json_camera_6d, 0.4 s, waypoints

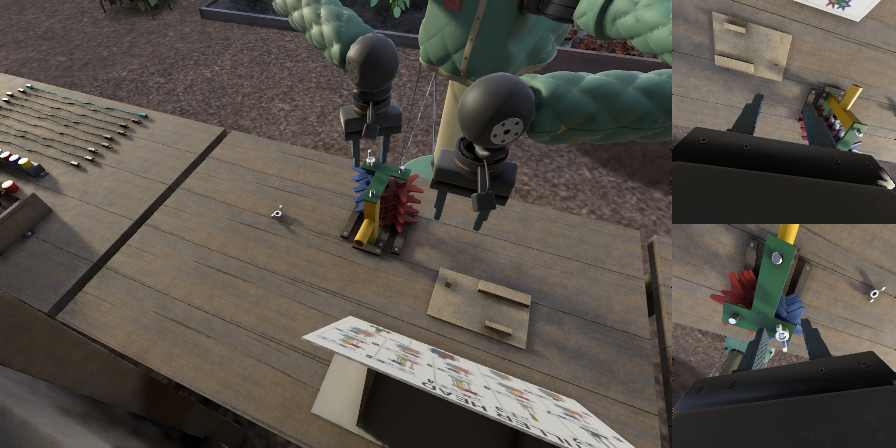R 72 -140 746, 6 61 79, -99 15 -5, 47. L 209 -12 598, 6 61 79, -92 -27 28, 56. Camera 698, -6 -61 -79
{"right": {"position": [0.072, -0.140, 0.746], "rotation": [0.151, 0.777, -0.611, -0.987, 0.154, -0.048], "gripper": 0.047}, "left": {"position": [0.209, -0.012, 0.598], "rotation": [-0.388, 0.741, -0.548, -0.920, -0.273, 0.282], "gripper": 0.056}}

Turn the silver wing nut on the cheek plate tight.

{"right": {"position": [0.075, -0.143, 0.758], "rotation": [0.150, 0.777, -0.612, -0.987, 0.154, -0.048], "gripper": 0.047}, "left": {"position": [0.209, -0.013, 0.598], "rotation": [-0.382, 0.743, -0.549, -0.922, -0.265, 0.281], "gripper": 0.056}}
